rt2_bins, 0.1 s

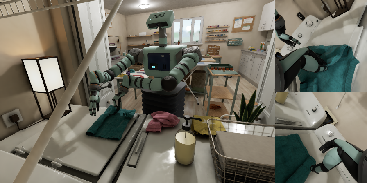R 630 -98 127, 13 5 -99, 81 57 14, 53, tips 13 6 104, 18 72 106, 3 72 105. L 433 -135 52, 6 -1 -100, -99 16 -6, 0, tips 12 -32 106, 18 -42 105, 3 -40 106. Base. Camera 1011 471 470, -75 -56 -35, -58 82 -6

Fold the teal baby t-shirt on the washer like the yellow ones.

0 128 128 128 128 128 128 89 128 128 128 128 128 128 128 128 128 126 132 128 128 128 128 255 128 128 128 128 128 128 128 128 128 128 128 128
